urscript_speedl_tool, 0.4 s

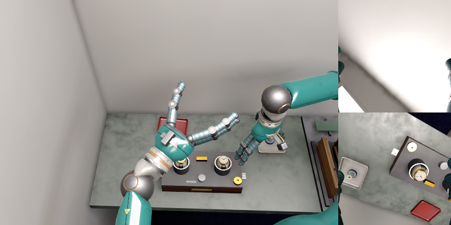R 237 915 556, 0 100 0, -90 0 -45, 126, tips 0 -75 146, 12 74 147, -12 74 147. L 54 608 490, 64 -30 70, -73 2 68, 126, tips 0 75 145, 12 -75 147, -12 -74 147. Base. Camera 1963, -3 79 61, 100 4 0

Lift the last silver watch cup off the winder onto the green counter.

speedl(in_tool([0.000, 0.000, 0.000, 0.00, 0.00, 0.00]), a=5) # right
rq_move(0) # right
set_thumb([0.000, 0.000, 0.000]) # right
set_index([0.000, 0.000, 0.000]) # right
set_middle([0.000, 0.000, 0.000]) # right
speedl(in_tool([-0.016, 0.084, -0.039, -0.26, -0.20, -0.29]), a=5) # left
rq_move(0) # left
set_thumb([0.000, 0.000, 0.000]) # left
set_index([0.000, 0.000, 0.000]) # left
set_middle([0.000, 0.000, 0.000]) # left
set_base([0.000, 0.000, 0.000])
